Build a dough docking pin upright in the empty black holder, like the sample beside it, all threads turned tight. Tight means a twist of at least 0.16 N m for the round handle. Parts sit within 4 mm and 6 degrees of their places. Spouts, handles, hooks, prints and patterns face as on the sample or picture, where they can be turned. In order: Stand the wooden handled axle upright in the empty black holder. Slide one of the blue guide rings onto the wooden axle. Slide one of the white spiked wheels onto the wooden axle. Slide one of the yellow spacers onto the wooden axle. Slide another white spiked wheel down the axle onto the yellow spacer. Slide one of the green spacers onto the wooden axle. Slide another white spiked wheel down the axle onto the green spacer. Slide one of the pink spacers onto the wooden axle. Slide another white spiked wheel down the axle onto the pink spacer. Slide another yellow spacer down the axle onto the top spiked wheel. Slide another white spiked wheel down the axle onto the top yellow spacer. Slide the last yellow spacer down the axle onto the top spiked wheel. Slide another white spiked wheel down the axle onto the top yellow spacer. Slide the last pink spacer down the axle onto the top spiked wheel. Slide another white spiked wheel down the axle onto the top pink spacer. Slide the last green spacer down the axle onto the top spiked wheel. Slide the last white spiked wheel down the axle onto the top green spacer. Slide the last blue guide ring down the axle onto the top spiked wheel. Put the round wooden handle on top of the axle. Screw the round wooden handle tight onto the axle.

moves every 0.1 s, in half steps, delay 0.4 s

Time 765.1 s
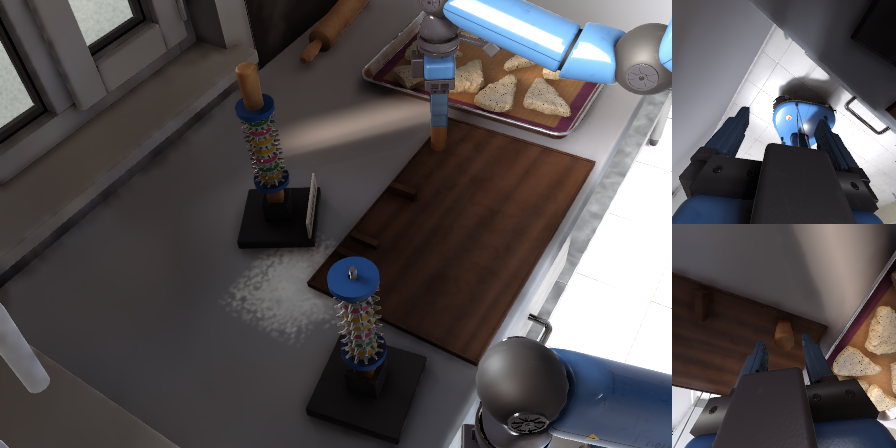C546 R529686489500600499508501600050e597641450 L527689321500600500515500599094e603655318

R502522499
R501546497
R501558497
R500560500
R500546500
R500528500
R500512500
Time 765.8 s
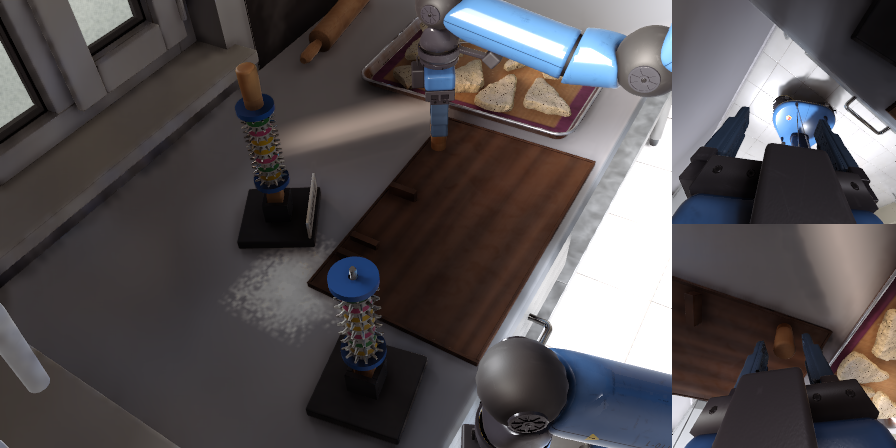C546 R529693488500600500508500600050e598641450 L527689321500600500515500599094e603655318

hold
hold
R500498500500500500460
R500500500500500500460
R500500500500500500460
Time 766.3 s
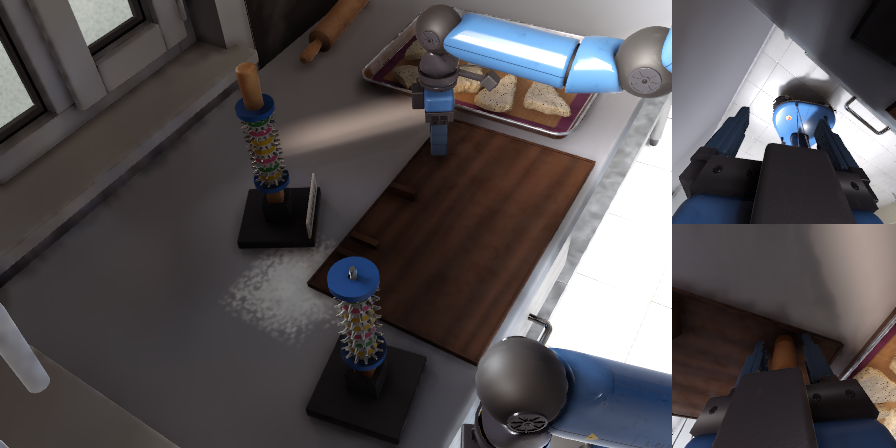C546 R529702489500600500508500600050e598642449 L527689321500600500515500599094e603655318

hold
R502498499500500500465
hold
hold
hold
hold
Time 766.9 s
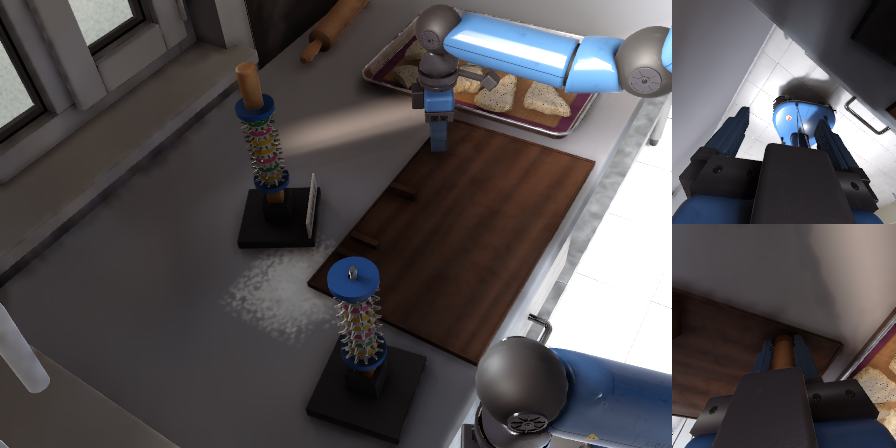C546 R529702489500600499508500600028e598642449 L527689322500600500515500599094e603655318

hold
R495474496500492500500
R486450487500484500500
R465446462500478500500
R447450438500474500500
R435452428500472500500
R432454428500472500500
R434454427500474500500
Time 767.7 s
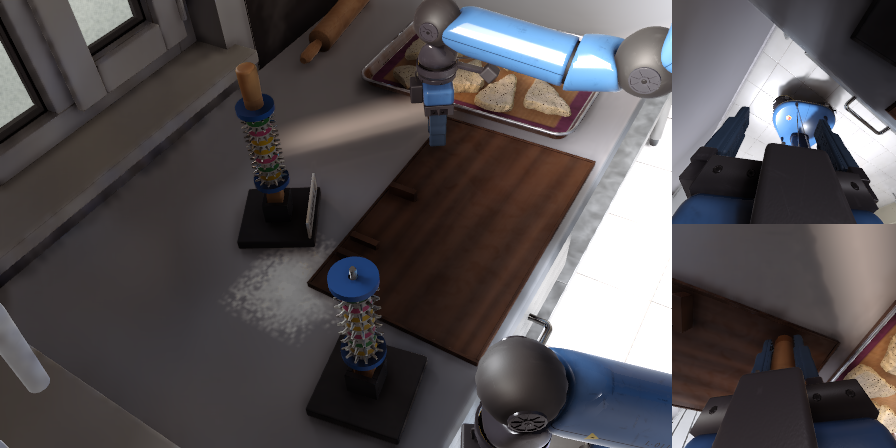C546 R528697487500600500502500600028e598641449 L527689322500600500515500599094e603655318

R438454425500474500500
R441454423500472500500
R445454421498470501500
R448454419498470501500
R452452417500472500500
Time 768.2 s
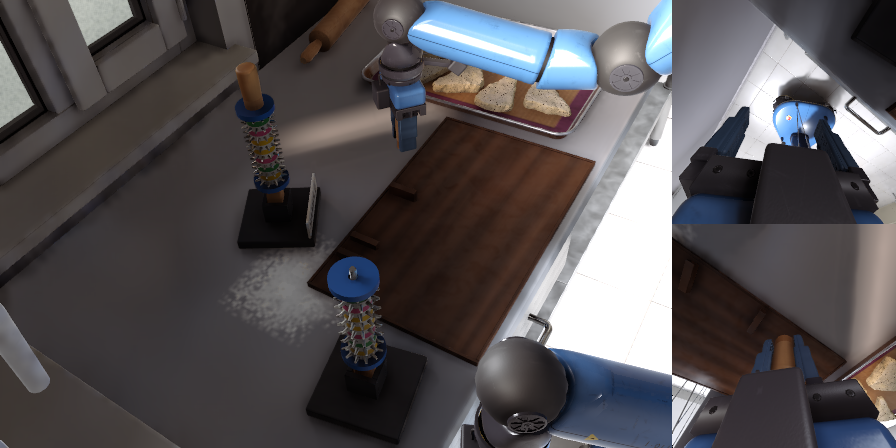C546 R511684468500600500476500597028e586634443 L527689321500600500515500599094e603655318

R457452414500472500500
R462452411500470500500
R468452410500470500500
R474450407498470501500
R480450406498470501500
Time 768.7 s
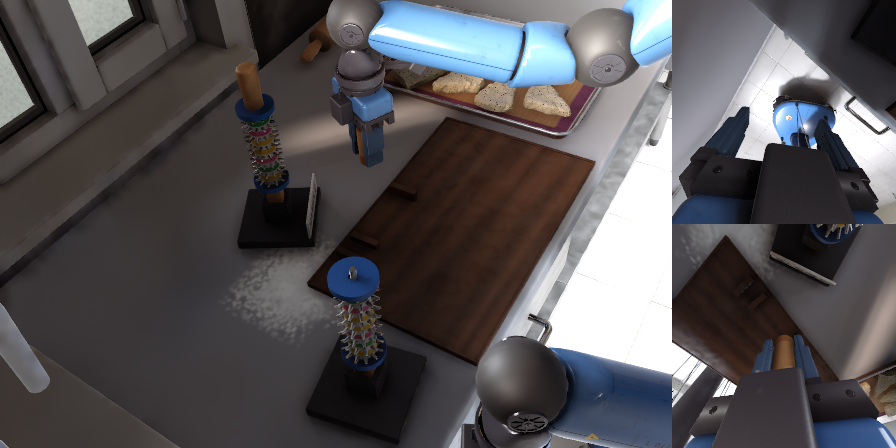C546 R496671446501600500450500587028e574623434 L527689322500600500515500599094e603655318

R484452406500472500500
R490454403500472500500
R494454403498472501500
R501454403498472501500
R506454403500472500500
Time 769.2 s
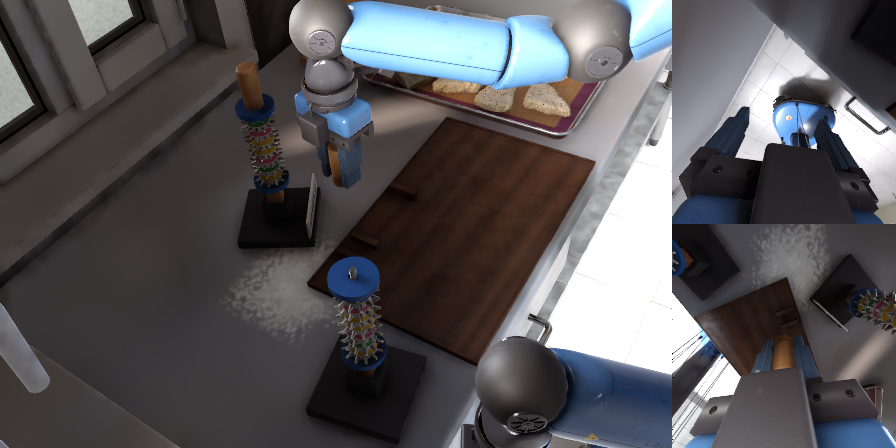C546 R487658420500600500427500569028e566613422 L527689321500600500515500599094e603655318

R507454402500472500500
R510456403500474500500
R515468407500480500500
R518480417500486500500
R516490438498492501500
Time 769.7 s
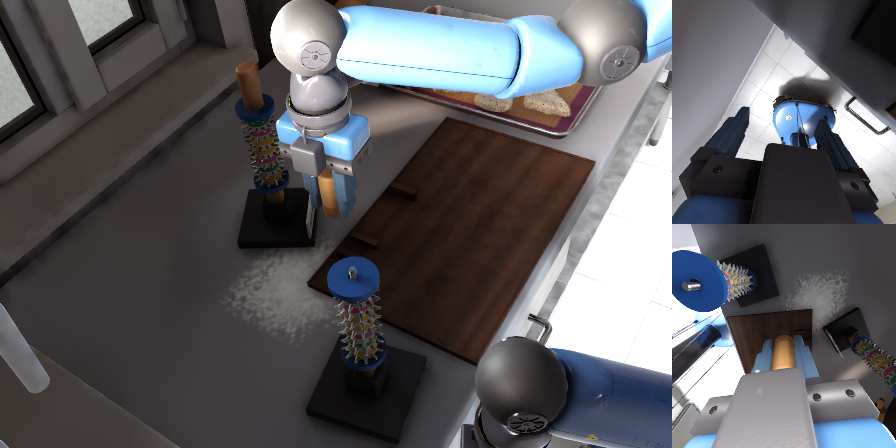C546 R486645393500600500411500546028e563604407 L527689321500600500515500599094e603655318

R514500460
R508504477
R503504489
R502502495
R501502497
